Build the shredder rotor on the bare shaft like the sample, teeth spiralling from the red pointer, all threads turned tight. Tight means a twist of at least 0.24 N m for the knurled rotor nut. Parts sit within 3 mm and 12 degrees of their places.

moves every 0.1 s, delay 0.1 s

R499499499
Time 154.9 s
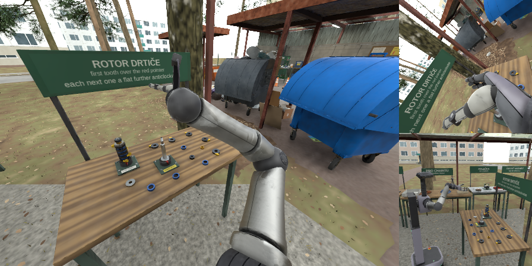C530 R470522364422490562556534576081t513490603i518589604m503590605r489590602e548564323 E446530

R499497499
R499490499e500491500
R499481499e500482500
R500472498e500474500
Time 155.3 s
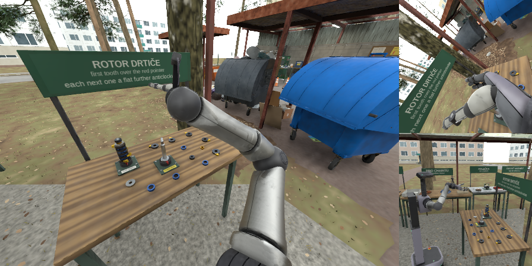C530 R470521364422490562556534576081t513490603i518589604m503590605r489590602e548564323 E446530

R500468498e499471500
R500468499e499471500
R499471499e500473500
R499477499e501477500
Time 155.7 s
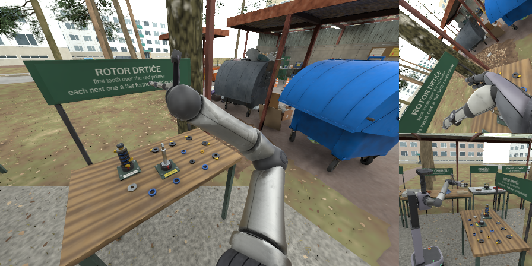C530 R470520364422490562556534576081t513490603i518589604m503590605r489590602e547565323 E446530

R499486499e502484500
hold
hold
hold
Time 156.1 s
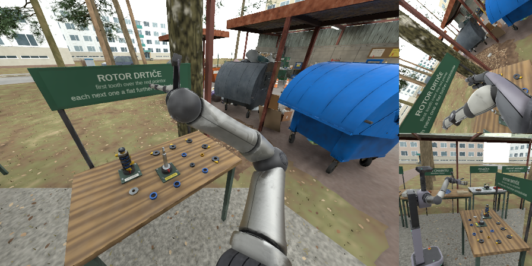C530 R470522364422490562556534576081t513490603i518589604m503590605r489590602e548565323 E446530

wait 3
Rm500497500
Ri498500500m500480498r500487501
Ri496500500m501457483r500463494
Ri496500500m502454463r502448471
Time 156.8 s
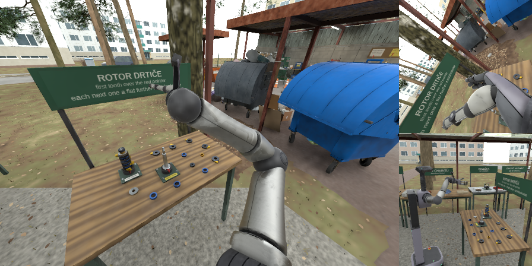C530 R470522364422490562556534576080t513490603i517589604m503576604r489582603e548564323 E446530

Ri497500500m501471463r502460456
Rm501489478r502483464
Rr501497483
Rm500499495r500499494
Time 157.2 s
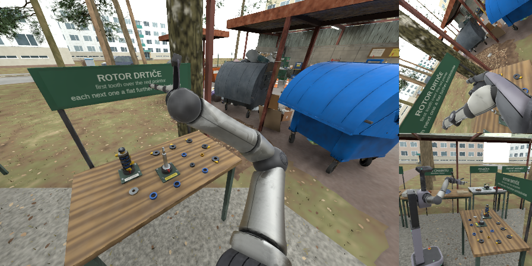C530 R470522364422490562556534576061t513489603i513589604m505537566r491534561e548564323 E446530

Rm500500496r500500496
B502496499
B506489497
B512480495
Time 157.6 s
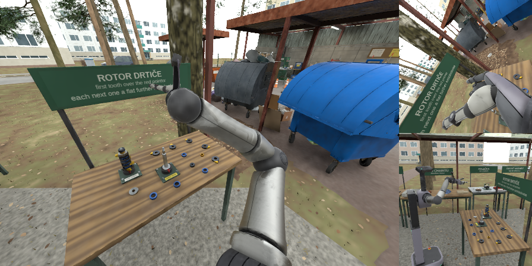C529 R470521364422490562556534576061t513489603i513589604m505537562r491534556e548565325 E446530

B517471493
B521462491
B525456489
B528450487
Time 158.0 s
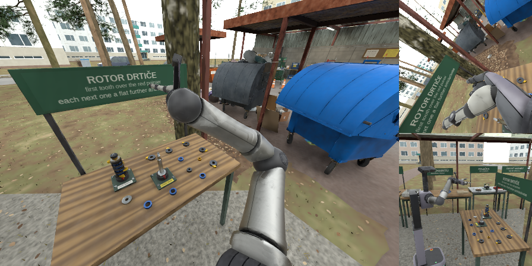C530 R470522364422490562556534576061t513489603i513589604m505537562r491534556e548565324 E446530

B530446486
B531443486
B532442486
B532442486
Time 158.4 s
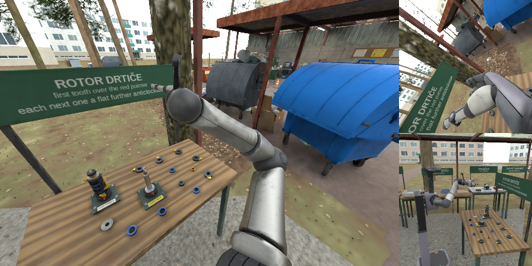C530 R470522364422490562556534576061t513489603i513589604m505537562r491534556e549565327 E446530

B532444486
B530447487
B527452488
B523458489
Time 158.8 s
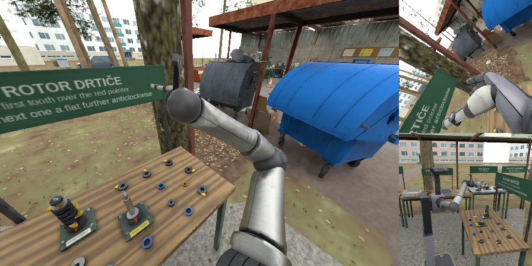C530 R470522364422490562556534576061t513489603i513589604m505537562r491534556e549564325 E446530

B520465491
B516473493
B510482495
B505491498
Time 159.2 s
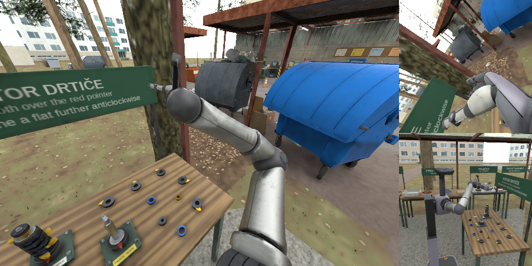C530 R469522363422490562556534576061t513489603i513589604m505537562r491534556e548564323 E446530

hold
hold
hold
hold
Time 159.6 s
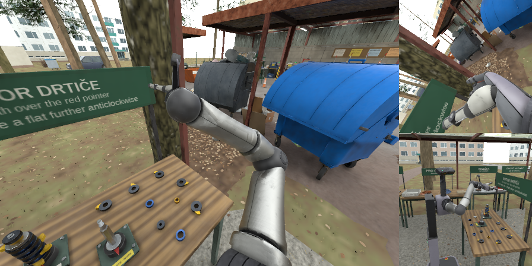C530 R469522363422490562556534576061t513489603i513589604m505537562r491534556e548564324 E446530

hold
hold
hold
R499499498
